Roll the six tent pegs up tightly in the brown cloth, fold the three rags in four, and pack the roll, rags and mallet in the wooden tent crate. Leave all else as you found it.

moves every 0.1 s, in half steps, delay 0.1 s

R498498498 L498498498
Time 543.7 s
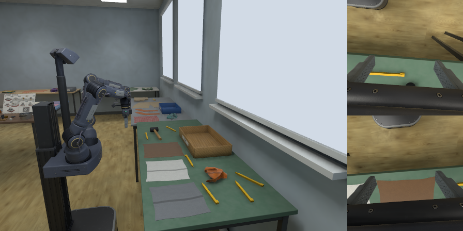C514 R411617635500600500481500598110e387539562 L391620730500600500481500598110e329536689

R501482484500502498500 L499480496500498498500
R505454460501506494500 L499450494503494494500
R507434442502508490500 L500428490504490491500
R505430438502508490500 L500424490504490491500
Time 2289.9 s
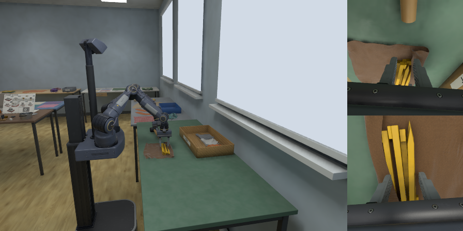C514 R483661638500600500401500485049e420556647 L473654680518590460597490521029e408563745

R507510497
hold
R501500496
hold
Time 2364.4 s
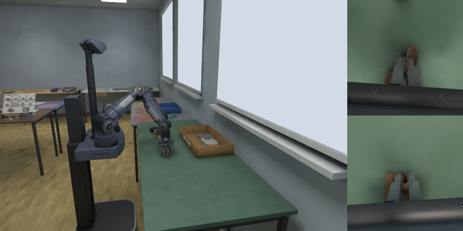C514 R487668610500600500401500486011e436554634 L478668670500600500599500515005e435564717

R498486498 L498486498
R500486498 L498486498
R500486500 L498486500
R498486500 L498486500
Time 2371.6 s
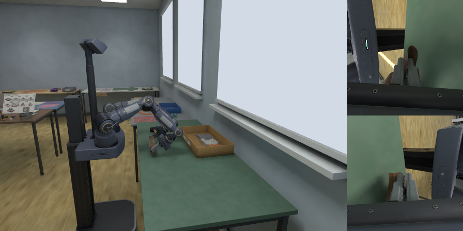C514 R461655605417555488446416492004e451574630 L452655665417554487554584508004e444586711

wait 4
R498500500
hold
hold
hold
R496500499499500506500 L496500499499500506500
R494500499498500510500 L494500499498500510500
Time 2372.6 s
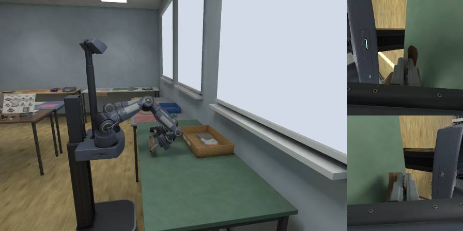C514 R461656605417555488446416492004e451574630 L452655665417554487554584508004e444586711

R494500497500500512500 L494502497498502510500
R496500497500500510500 L494500497498502510500
R494500497498500510500 L494500499498500510500
R494500499498500510500 L496500499498500512500
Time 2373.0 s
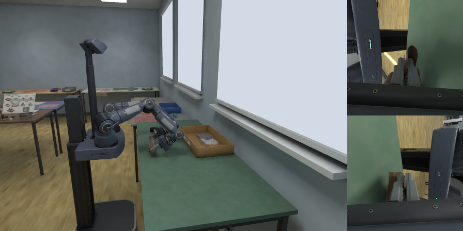C514 R460656605413548488453412493004e453577629 L451656664413548487547588507004e445589710

R496500499498500510500 L496500499498500512500
R496500497500500510500 L496500499500500510500
R498502500501500508500 L498502500
R500502500 L502502500500500502500
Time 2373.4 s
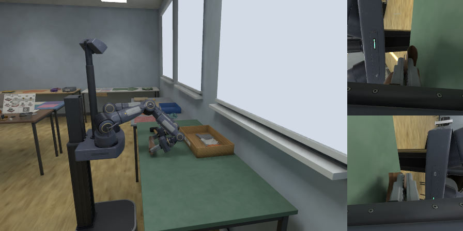C514 R460656605410541487459409494004e454581628 L451656664410541487540591506004e446593708

R504504501 L504504501
R506504501 L504504501
R504504501 L504502501
R504502501 L504502501e503496486
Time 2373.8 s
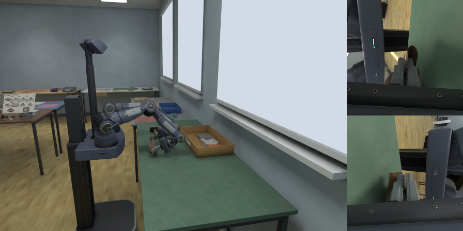C514 R461658605409540487460409494004e455583627 L452658665410540487540591506004e446595707

R504502501 L504502501e505496483
R504504499 L504502501e506494481
R504504501 L504502501
R506502501 L504504501500500498500
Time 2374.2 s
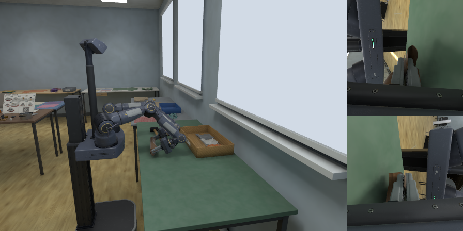C514 R462659605409540487460409494004e456584626 L453658665410540487540591506004e447594704

R506502501500500498500 L504504501e504502487
R504502501 L504502501
R504504499 L506502501500500498500
R504504499500500498500 L506502501
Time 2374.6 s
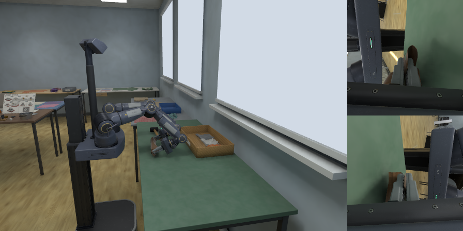C514 R464659606410541487459409494004e457585626 L455659665410541487541591506004e447594702

R506502501 L506502501500500498500e504500487
R506502501 L504502501e503498484
R504504501500500498500 L504502501500502498500e503500486
R504502501 L504502501e502504490
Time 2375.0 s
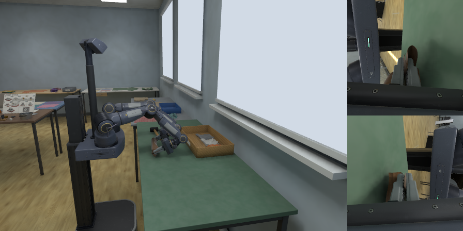C514 R465661606410542487458409494004e457586625 L457660665410543487542590506004e448593700

L502500500500500498500e501502494
R500500500 Le501502494
hold
hold
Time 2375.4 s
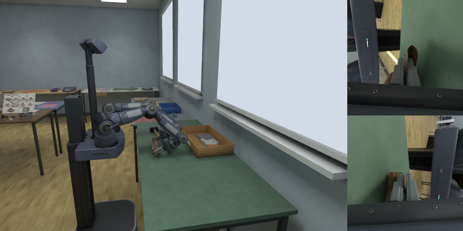C514 R466661606411543487458410494004e457587625 L457661666411544487543590506004e448593699

hold
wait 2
R500500500500498498500 L502500500
R502500500 L504500503e503502486
R504500501 L504500503e501496482
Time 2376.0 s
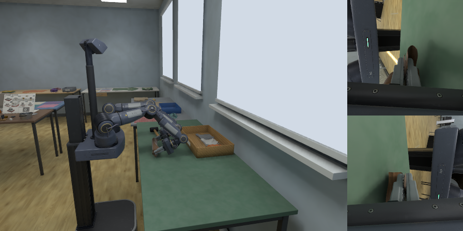C514 R466661606411543487457410493004e457587625 L458661666411544487543590506004e448593699

R504500499 L504500501e503496484
R504500501500500498500 L504500501500500498500e503500486
R504500501 L504500501e501498486
L502500500e504500480
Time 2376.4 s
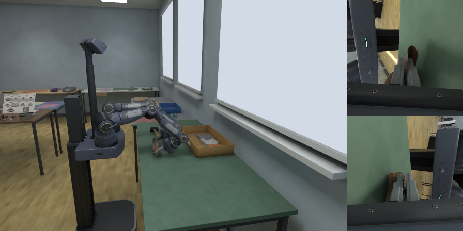C514 R467661607411544487456410493004e458587625 L459661666411544487544590506004e449592696

R502498500 L502500500e502498478
R504498501 L504500501e504498476
R504500501500500498500 Le503498472
R504500501 L502500500e503496460
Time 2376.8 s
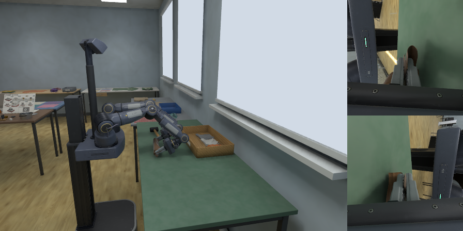C514 R469661607412545486456411493004e458588624 L460661666411545487544590507004e449591691

R502498500 L502500500500500498500e502494466
L502498500e499496482
hold
hold
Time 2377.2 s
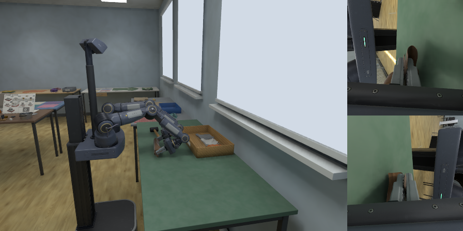C514 R469662607412545487455411493004e458588624 L461662666412545487545589507004e450589685

hold
hold
hold
L498498502
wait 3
R496496499 L494496499
R492494499 L492494499500500502500
